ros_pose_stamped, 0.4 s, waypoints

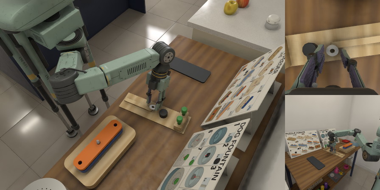R 652 34 894, 0 -30 -95, -100 0 0, 41. Base. Camera 993 -408 1689, -41 45 -80, 80 59 -8
pose: {position: {x: 0.6516, y: 0.0345, z: 0.8938}, orientation: {x: 0.698, y: -0.700, z: 0.107, w: 0.108}}
gripper: {position: 0.0408}
base: {forward: 0.0000, left: 0.0000, turn_left: 0.000}

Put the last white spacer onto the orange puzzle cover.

pose: {position: {x: 0.6518, y: 0.0316, z: 0.8827}, orientation: {x: 0.699, y: -0.699, z: 0.106, w: 0.108}}
